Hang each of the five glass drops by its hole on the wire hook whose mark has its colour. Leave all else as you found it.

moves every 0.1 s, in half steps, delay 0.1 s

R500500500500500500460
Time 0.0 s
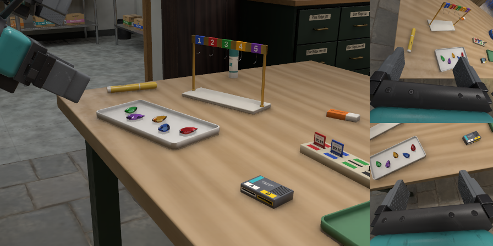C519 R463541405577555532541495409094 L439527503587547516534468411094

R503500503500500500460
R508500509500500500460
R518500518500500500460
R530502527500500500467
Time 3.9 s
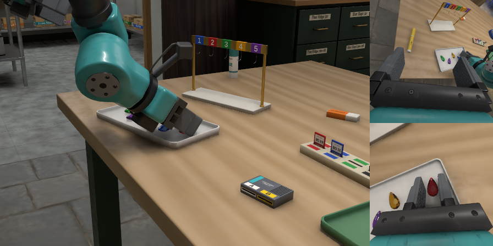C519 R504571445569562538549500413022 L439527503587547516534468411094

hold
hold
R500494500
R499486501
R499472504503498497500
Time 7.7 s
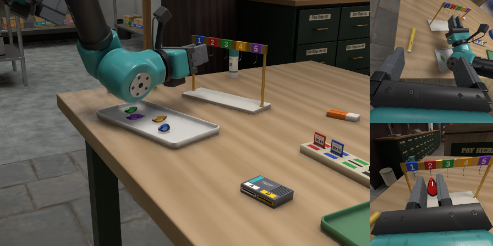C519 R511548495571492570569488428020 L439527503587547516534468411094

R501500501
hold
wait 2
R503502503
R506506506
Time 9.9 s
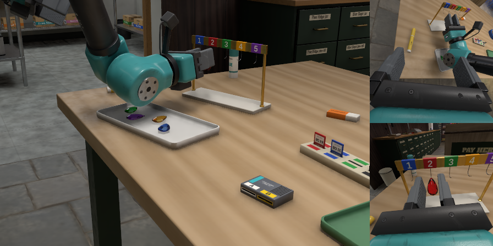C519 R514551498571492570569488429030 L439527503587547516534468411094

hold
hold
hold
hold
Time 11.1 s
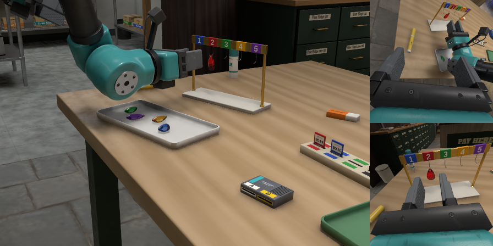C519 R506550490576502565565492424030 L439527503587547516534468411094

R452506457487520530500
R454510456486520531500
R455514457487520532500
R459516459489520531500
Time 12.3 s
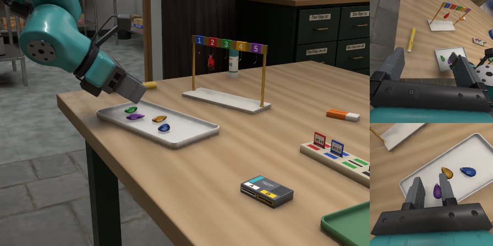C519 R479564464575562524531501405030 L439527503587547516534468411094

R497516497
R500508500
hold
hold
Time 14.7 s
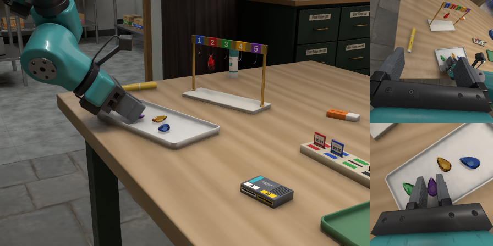C519 R479571463574563524531500405020 L439527503587547516534468411094

R501484501501500499500
R508470503503498494500
R518458501506494489500
R534452500506490483500
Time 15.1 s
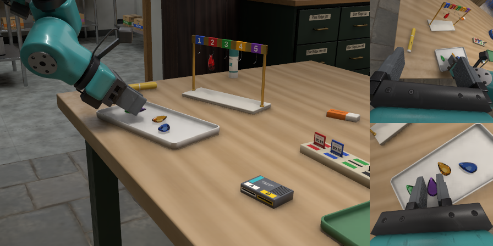C519 R481565463576559527534500406020 L439527503587547516534468411094

R548450503506486477500
R562452506509484472500
R572456507510482468500
R576464509510480468500
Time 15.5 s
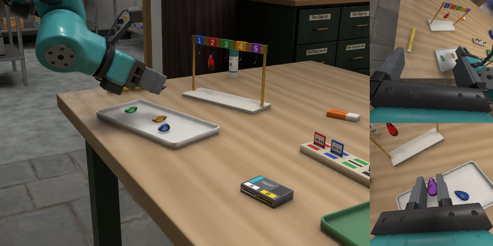C519 R494555465582542540544498410020 L439527503587547516534468411094

R578468510511480469500
R576474512511480469500
R578480513511480469500
R578486516513480470500
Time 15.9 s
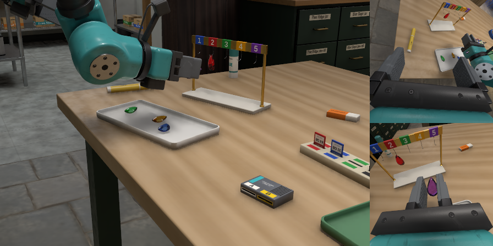C519 R511549467582519555557493418020 L439527503587547516534468411094

R578488519513482470500
R568494520511484475500
R559498520510488479500
R548502520509492483500
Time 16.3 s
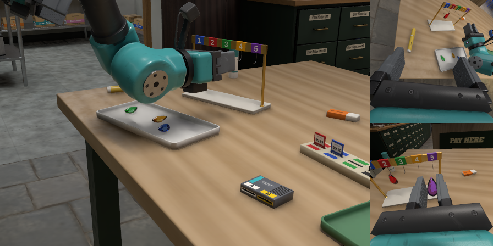C519 R526547472576499565564489424020 L439527503587547516534468411094

R537506520504494487500
R524506516503496492500
R511504511
R504502504501500499500
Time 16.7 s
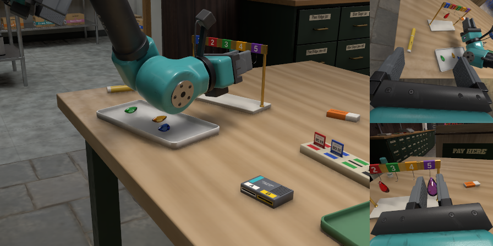C519 R532548475574492567566486426020 L439527503587547516534468411094

R501502501
hold
hold
hold
R503504506
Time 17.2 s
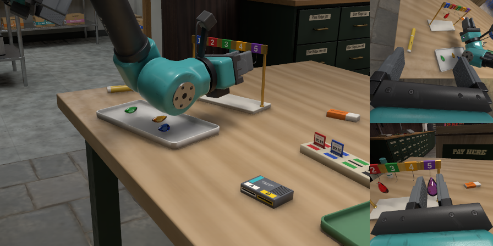C519 R532548476574492567566486426020 L439527503587547516534468411094

R507506510
R507506510
R506504506
R504504504
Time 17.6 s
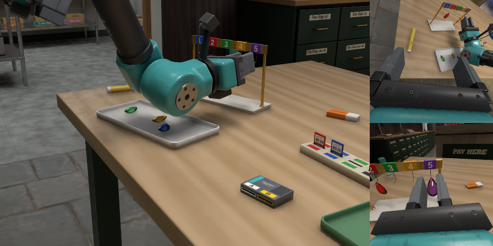C519 R533550477574492567566486426020 L439527503587547516534468411094

R504504504
R503504503
R503504503
R504504504
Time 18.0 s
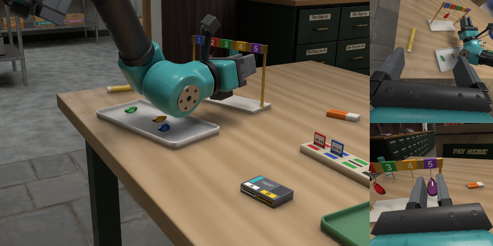C519 R534551478574492567566486426020 L439527503587547516534468411094

R504504504
R504504504
R504504504
hold
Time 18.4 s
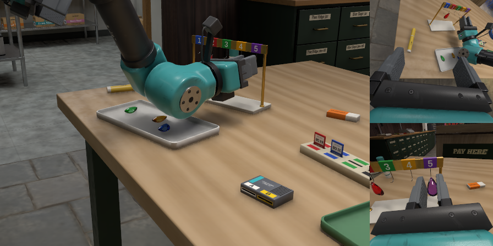C519 R535551479574492567566486426021 L439527503587547516534468411094

hold
hold
R500500500500500500510
hold
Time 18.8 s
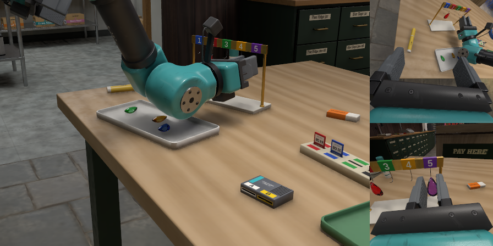C519 R535551479574492567566486426026 L439527503587547516534468411094

hold
hold
hold
hold
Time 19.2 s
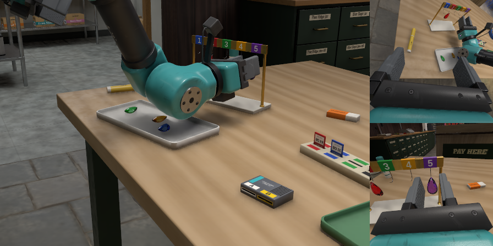C519 R535552479574492567566486426030 L439527503587547516534468411094

hold
R496498496499500501500
R492498491497500503500
R487498487490504504500
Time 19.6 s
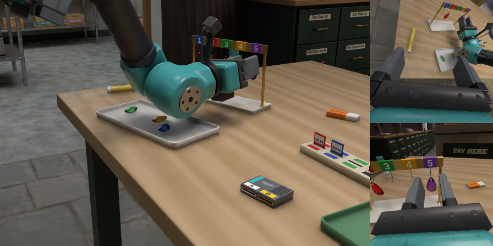C519 R534551478574492567566486426030 L439527503587547516534468411094

R483498486482508504500
R477496483475510506500
R473500482469510508500
R473500482466510508500
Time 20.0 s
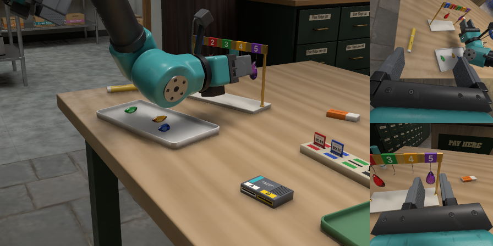C519 R529551474578508562562476425030 L439527503587547516534468411094

R472500483463510508500
R475502483465508510500
R473504482465504513500
R473504482465502515500
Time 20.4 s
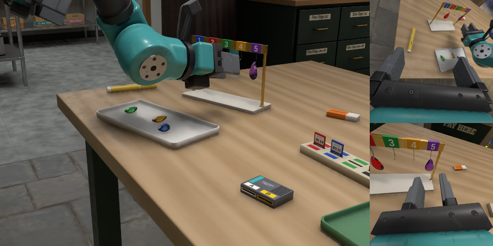C519 R523551470580529553560460431030 L439527503587547516534468411094

R472506480467500518500
R470506479470498521500
R468508476472494523500
R463508474476486527500
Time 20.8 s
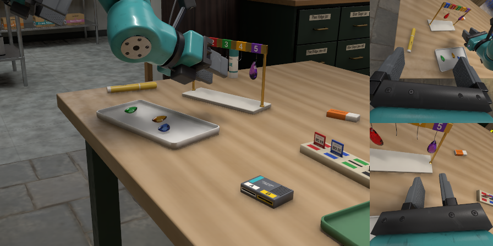C519 R516553466573552544568455442030 L439527503587547516534468411094

R462510473484482530500
R462510473494478528500
R462510470500474528500
R463512469504472527500
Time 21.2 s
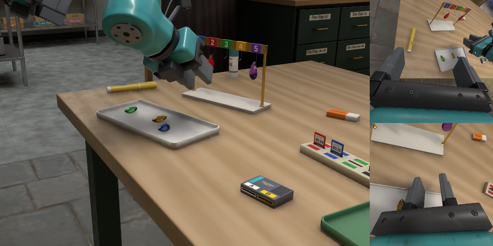C519 R509554461555567549582465455030 L439527503587547516534468411094

R462516467507472527500
R459520467511474525500
R458524466515474524500
R462528467517478520500
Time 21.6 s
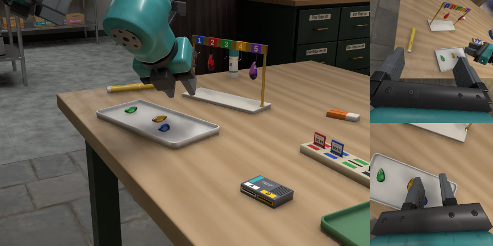C519 R498558453528571565596487474030 L439527503587547516534468411094

R469530472521486516500
R477530480520492511500
R487530484516494507500
R493524493508496506500
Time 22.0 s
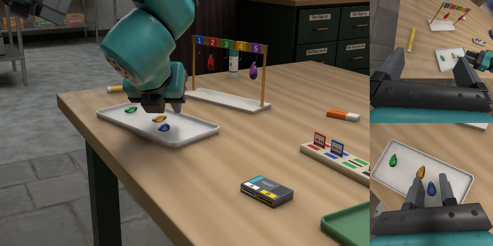C519 R493564449517563576598498480030 L439527503587547516534468411094

R499518496
hold
hold
hold
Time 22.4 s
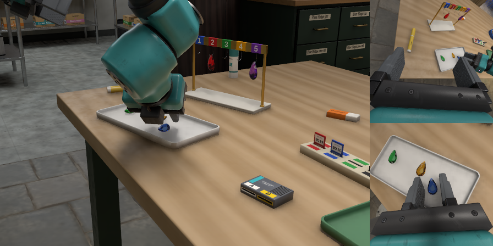C519 R493566449515563576598500481030 L439527503587547516534468411094

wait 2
R497502503
R497504506
R497512506500502500500
R500518503
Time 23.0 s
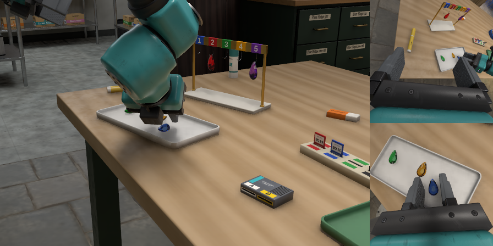C519 R492567449516563576598500480030 L439527503587547516534468411094

R500520500
R500516500
R500512500
R500506500
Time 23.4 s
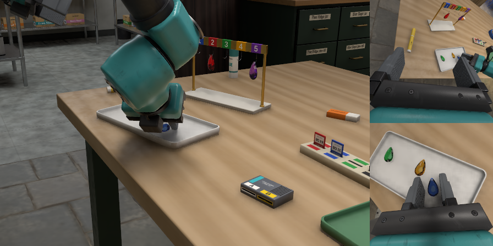C519 R492571450516563576598500480030 L439527503587547516534468411094

hold
hold
R500502500500500500469
hold
hold
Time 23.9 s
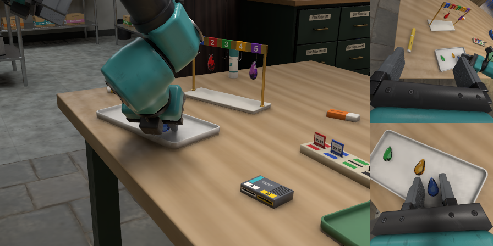C519 R492571450516563576598500480025 L439527503587547516534468411094

R500500500
hold
hold
R500494500
R500484503
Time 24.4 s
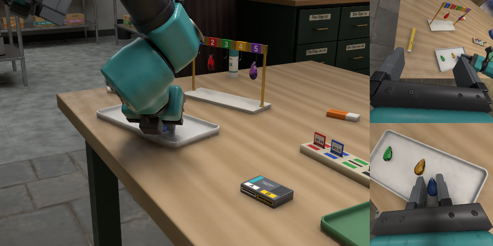C519 R492571450516563576598500480020 L439527503587547516534468411094

R500470508504502499500
R500460517508504497500
R503450534514508492500
R504446550521510487500
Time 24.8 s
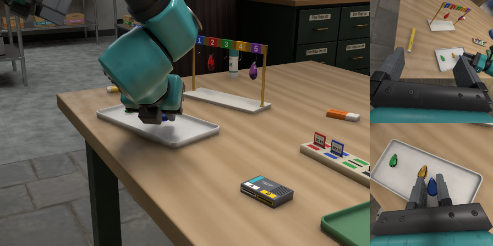C519 R492564453519559578597499477020 L439527503587547516534468411094

R505452559527512487500
R505458565530514485500
R508464568533514482500
R511470568533516482500
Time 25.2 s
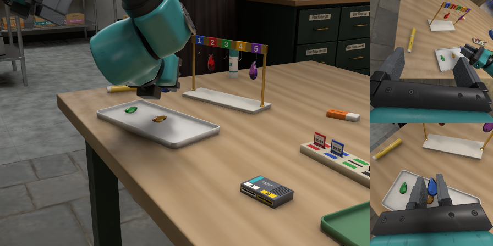C519 R493555464531544585595494469020 L439527503587547516534468411094

R512476572533516482500
R514480571531516483500
R517484574531516483500
R518488572528514483500
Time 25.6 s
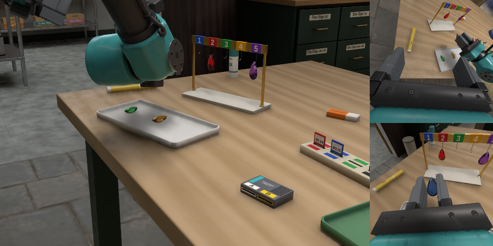C519 R497549482547516587588491454020 L439527503587547516534468411094

R518494569526512486500
R520498562523510489500
R520502548516508490500
R517504537510506493500
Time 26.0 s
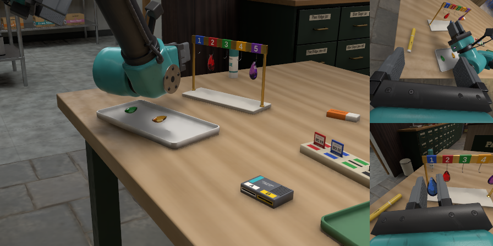C519 R501547496554496584583491445020 L439527503587547516534468411094

R513504524
R510504516
hold
hold
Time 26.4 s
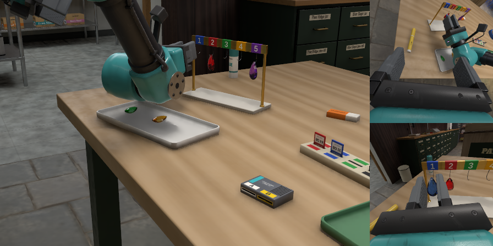C519 R504548501556492582582491443020 L439527503587547516534468411094

hold
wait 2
R503504503
R506508509
R506508509
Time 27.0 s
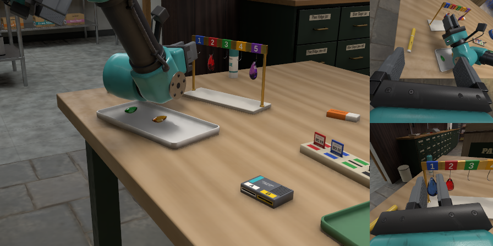C519 R505549501556492582582491443020 L439527503587547516534468411094

R504504504
R503504503
R504504504
R504504504
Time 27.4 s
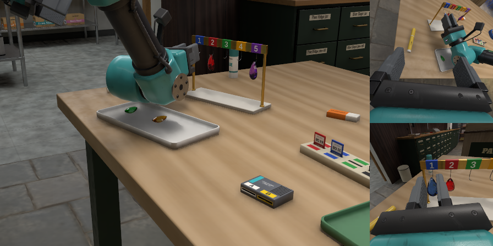C519 R505549502556492582582491443020 L439527503587547516534468411094

R504504504
R504504504
R503504503
R503504503
